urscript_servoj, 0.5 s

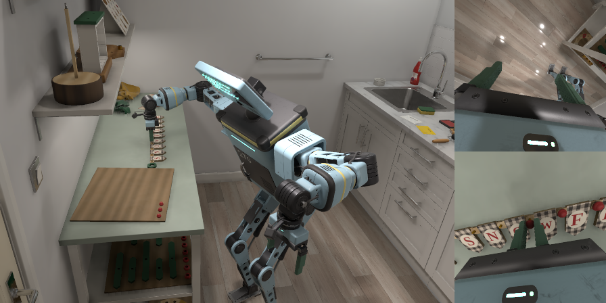R joints 99 103 -79 96 93 -83 17, 317 -650 42, -2 -1 -100, -40 -92 1, 16. L joints 17 114 12 85 114 -92 0, 428 579 214, 0 0 -100, 0 -100 0, 110. Torso joints 396. Base. Camera 1034 1158 977, -50 -73 -47, -84 55 4
servoj([1.7204, 1.8054, -1.3704, 1.6832, 1.6231, -1.4552, 0.2905]) # right
rq_move(217) # right
servoj([0.2936, 1.9905, 0.2041, 1.4882, 1.9816, -1.6014, 0.0083]) # left
rq_move(0) # left
set_torso([0.396])
set_base([0.000, 0.000, 0.0000])

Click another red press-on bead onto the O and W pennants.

servoj([1.7081, 1.8039, -1.3880, 1.6868, 1.6230, -1.4245, 0.2951]) # right
rq_move(254) # right
